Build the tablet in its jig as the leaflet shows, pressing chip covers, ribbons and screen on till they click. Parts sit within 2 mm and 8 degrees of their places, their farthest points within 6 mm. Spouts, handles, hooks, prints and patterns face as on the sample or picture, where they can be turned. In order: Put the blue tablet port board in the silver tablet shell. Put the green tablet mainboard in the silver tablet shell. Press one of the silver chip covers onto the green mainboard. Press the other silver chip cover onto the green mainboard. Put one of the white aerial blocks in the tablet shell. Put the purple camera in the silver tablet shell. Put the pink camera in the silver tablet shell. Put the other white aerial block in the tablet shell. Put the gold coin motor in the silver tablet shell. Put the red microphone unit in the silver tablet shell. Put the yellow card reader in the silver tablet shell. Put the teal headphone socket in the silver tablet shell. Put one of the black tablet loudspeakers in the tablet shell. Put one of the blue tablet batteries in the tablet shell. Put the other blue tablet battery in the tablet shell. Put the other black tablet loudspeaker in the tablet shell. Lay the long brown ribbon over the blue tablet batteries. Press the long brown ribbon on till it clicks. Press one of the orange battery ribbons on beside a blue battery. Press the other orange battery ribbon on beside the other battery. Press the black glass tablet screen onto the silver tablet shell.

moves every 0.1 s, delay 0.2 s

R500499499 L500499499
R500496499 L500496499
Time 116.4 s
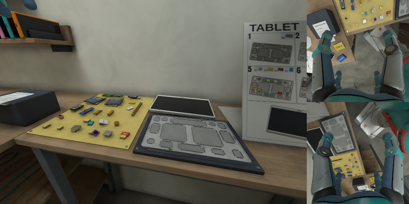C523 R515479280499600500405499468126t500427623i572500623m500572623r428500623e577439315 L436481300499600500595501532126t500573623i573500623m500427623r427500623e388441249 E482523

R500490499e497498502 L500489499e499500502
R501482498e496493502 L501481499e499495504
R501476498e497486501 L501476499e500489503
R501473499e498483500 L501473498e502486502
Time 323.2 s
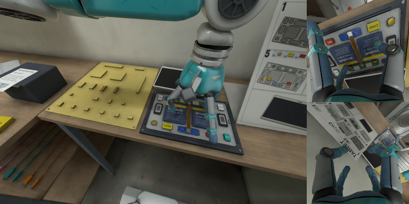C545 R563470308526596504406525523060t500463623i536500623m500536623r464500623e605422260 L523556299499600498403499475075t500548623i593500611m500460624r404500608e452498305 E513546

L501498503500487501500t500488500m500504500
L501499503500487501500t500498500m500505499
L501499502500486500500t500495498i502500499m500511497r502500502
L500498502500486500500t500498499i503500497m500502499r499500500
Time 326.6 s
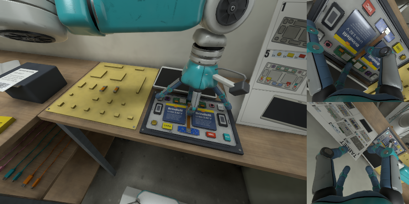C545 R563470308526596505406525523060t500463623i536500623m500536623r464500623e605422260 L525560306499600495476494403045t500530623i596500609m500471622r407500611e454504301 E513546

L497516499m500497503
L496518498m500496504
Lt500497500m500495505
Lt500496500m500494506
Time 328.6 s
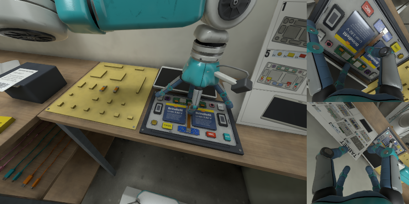C545 R563469308526596504406525523060t500463623i536500623m500536623r464500623e605422260 L525558306498600494476494403053t500530623i596500609m500463626r406500611e454503301 E513546

L494493501500506499500t500488500m500514499
L488489504500511499500t500488500m500513500e488492509
L483490507501514499500t500488500m500513500
L479494508501517499500t500494500m500506500r497500497
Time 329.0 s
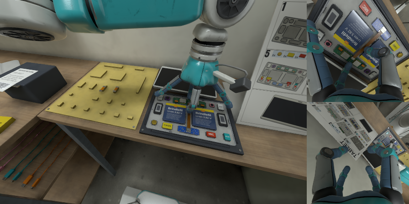C545 R563470308526596504406525523060t500463623i536500623m500536623r464500623e605422260 L524557306499600494473494404039t500525623i596500609m500473623r407500611e453503302 E513546

L476497508500518499500m500504499
L476498508500518499500t500495498i499500501m500507497r498500498
L477498508500518499500t500499500i501500500m500503500r497500497
L477498509501518499500t500496498i499500501m500506498r497500497
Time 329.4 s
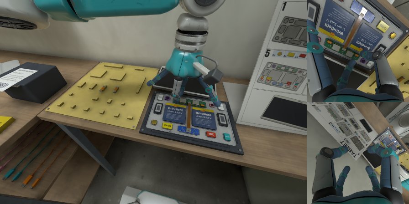C545 R563469308526596504406525523060t500463623i536500623m500536623r464500623e605422260 L515554310499600495450495413018t500515623i596500609m500484624r407500611e444500306 E513546

L477499509501517499500t500493496i496500503m500510495r499500499
L477499509501517499500t500501500i500500499m500499500r497500497
L477499509500518499500t500503502i503500497m500497502r495500495
L477499508500518500500i506500495
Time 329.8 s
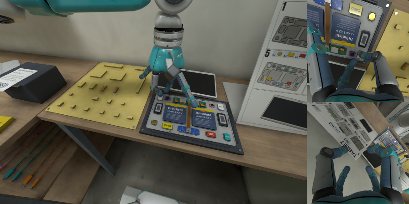C545 R563469308526596504406525523060t500463623i536500623m500536623r464500623e605422260 L505554314499600496429497430006t500510621i594500611m500490621r408500612e433498308 E513546

L477499508501517500500r494500495
L476499508501517499500i503500497r497500497
L476499508501518499500i501500499m500499500r497500497
L477498509501518500500
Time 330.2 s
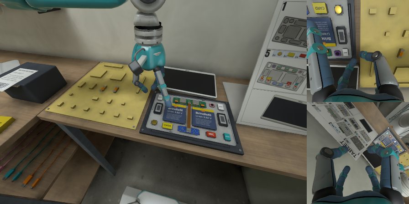C545 R563470308526596504406525523060t500463623i536500623m500536623r464500623e605422260 L495554318499600497412498452012t500513623i595500609m500488623r406500611e424496309 E513546

L478498509501518500500i502500498r498500498
L477499509500518499500r498500498
L476499509500517499500
L477499508501517500500r498500498
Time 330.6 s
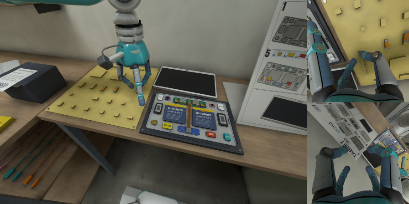C545 R563470308526596504406525523060t500463623i536500623m500536623r464500623e605422260 L485554322500600499403499478013t500513623i595500610m500487623r407500611e414493309 E513546

L477501508501518500500r498500498
L478502508501518500500r498500498
L481505507501516500500r498500498
L485507505501513500500r496500496
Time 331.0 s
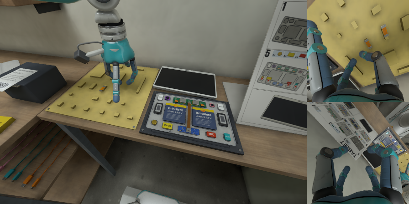C545 R563470308526596504406525523060t500463623i536500623m500536623r464500623e605422260 L474555326500600500400500505013t500513623i595500610m500487623r408500612e405490307 E513546

L491505503501508500500
hold
hold
hold
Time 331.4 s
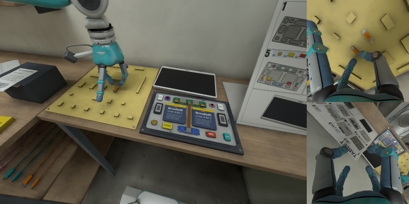C545 R563470308526596504406525523060t500463623i536500623m500536623r464500623e605422260 L468557329500600501403500524013t500513623i595500610m500487623r408500613e400490306 E513546

L500502499
L500505499
L500505499
L500503499
hold
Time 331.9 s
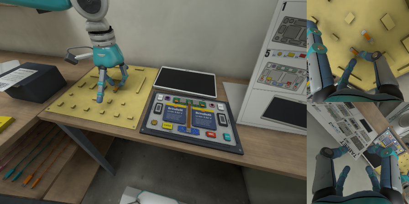C545 R563470308526596504406525523060t500463623i536500623m500536623r464500623e605422260 L468559329500600501403500524013t500513623i595500610m500487623r408500612e400490306 E513546

hold
Lt500495500i501500499m500504500
Lt500494500m500505500
Lt500494500
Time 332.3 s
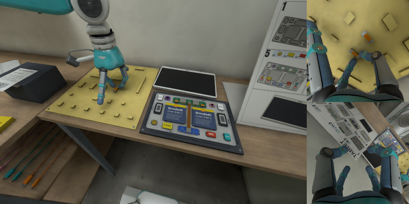C545 R563470308526596504406525523060t500463623i536500623m500536623r464500623e605422260 L468560329500600501403500524013t500513623i595500610m500487623r408500612e400491305 E513546

Lt500494500m500505500
Lt500495500i502500498m500505500
L500499500t500499499m500505500
Lt500496498m500504498
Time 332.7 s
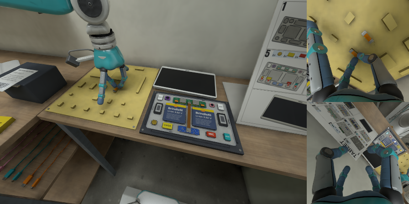C545 R563470308526596504406525523060t500463623i536500623m500536623r464500623e605422260 L468560329500600501403500524002t500506624i594500610m500491624r408500612e400491305 E513546

Lt500492496i501500499m500510495r497500498
Lt500491496i497500502m500511493r501500501
Li495500504r504500503
Li494500504r506500504
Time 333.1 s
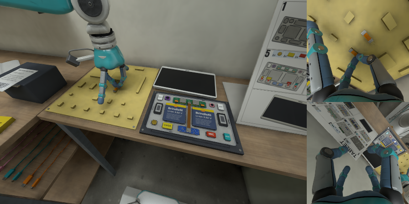C545 R563470308526596504406525523060t500463623i536500623m500536623r464500623e605422260 L468560329500600501403500524000t500504623i594500611m500494623r407500612e401491306 E513546

Li496500503r506500504
Lr506500504
Lr506500504
Li500500499r506500503
